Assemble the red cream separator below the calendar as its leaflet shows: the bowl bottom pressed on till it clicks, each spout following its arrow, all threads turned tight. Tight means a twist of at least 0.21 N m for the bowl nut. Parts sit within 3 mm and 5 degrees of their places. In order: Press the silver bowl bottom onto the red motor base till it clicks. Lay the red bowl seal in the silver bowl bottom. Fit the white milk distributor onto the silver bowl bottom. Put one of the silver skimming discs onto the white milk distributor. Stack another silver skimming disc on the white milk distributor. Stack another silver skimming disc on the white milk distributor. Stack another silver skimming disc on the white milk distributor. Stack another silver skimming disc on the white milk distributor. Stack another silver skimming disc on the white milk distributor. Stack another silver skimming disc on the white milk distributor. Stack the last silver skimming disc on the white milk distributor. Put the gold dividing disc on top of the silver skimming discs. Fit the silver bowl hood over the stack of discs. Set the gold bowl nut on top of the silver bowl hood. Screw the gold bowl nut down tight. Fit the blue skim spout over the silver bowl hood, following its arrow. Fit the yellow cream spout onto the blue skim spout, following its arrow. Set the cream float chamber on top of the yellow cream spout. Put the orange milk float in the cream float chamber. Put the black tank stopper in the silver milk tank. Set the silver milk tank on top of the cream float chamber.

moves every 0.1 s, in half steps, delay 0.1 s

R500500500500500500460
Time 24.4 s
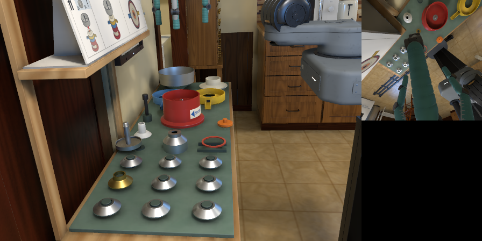C522 R500525468501600500512500599128e557452481

R510500498500502500460
R526500495500504502460
R545506490501506506460
R562516484503510507460
R561534480504516509460
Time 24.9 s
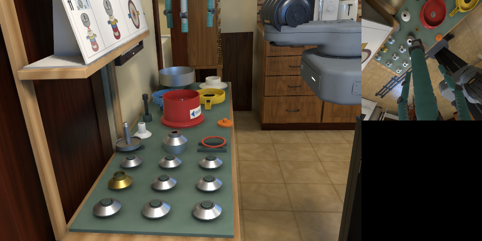C522 R506526466498600501516499599102e563451481

R548556475504520511460
R523578471503522514460
R495594472503526516460
R471598475501530518460
R453598478502532522500
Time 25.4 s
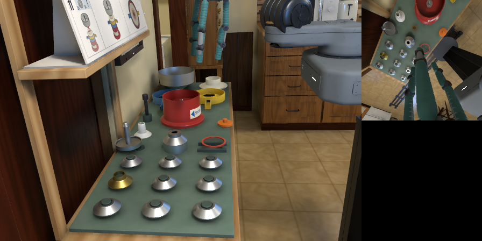C522 R513545460485599507536499593056e574451479

R442590484500534524500
R433582488498532525500
R433570490498528523500
R440556493498522521500
R444544496499518518500
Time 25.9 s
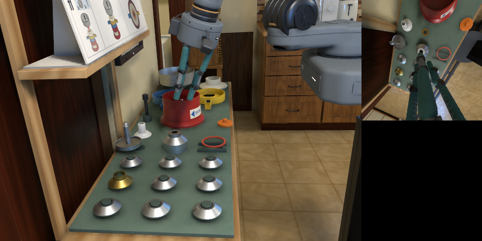C522 R497568456469594513560509579030e556452462

R443540498499518516500
R423542502497520519500
R407542505497520519500
R406534507497516517500e428546505
R416522509497512515500e445540510
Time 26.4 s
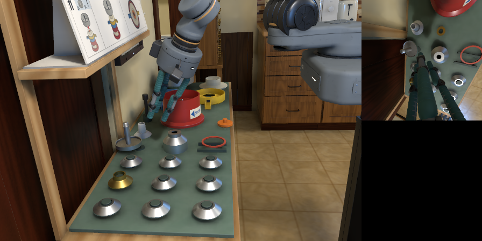C522 R479580456459589518571519568030e535460453

R439514511498508513500e463530509
R459512508e475522507
R475510507e483516505
R485508507
R493504503
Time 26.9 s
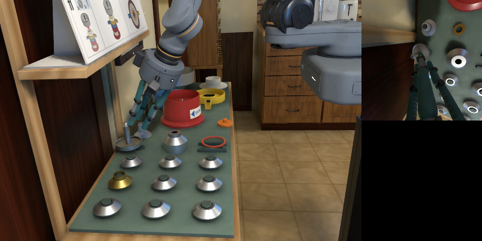C522 R467585457454587519573524564030e525467455

hold
hold
hold
hold
R490508502
R480518504
